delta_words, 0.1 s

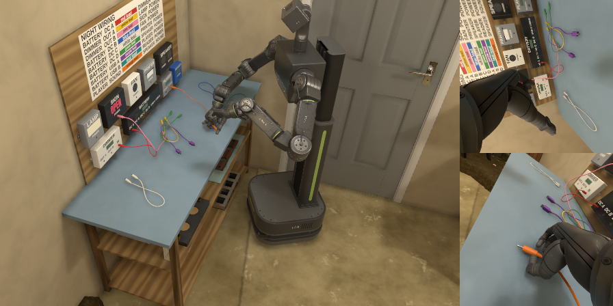R -49 1349 1847, 11 99 -8, -72 2 -70, 10, tips 15 23 90, 14 56 91, 5 36 63, -8 34 56, -18 33 50. L -58 1110 1520, -62 57 -53, 65 0 -76, 61, tips 13 11 103, 13 -89 104, 5 -37 62, -9 -33 56, -18 -33 51. Base. Camera 2120, 2 64 77, 100 -3 0

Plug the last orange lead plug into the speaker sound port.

R down 5 tipaway 0 open 1t500499500i500500500m500500500r500500500l500500500 L right 0 tipaway 0t500500500i500500500m500500501r500500500l501500501 B500500500
